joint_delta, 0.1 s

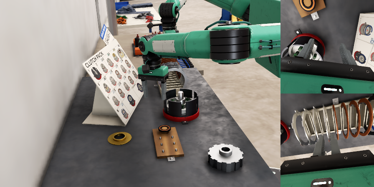R joints 121 49 -120 118 -74 76 -118, 505 -232 1047, -1 1 -100, -1 -100 -1, 16. L joints 97 28 -103 92 -83 80 -58, 618 108 975, -1 0 -100, 86 -50 -1, 68. Torso joints 644. Camera 699 1196 1450, -2 -92 -39, -100 5 -7

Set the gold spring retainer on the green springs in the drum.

L479503498426489495386500
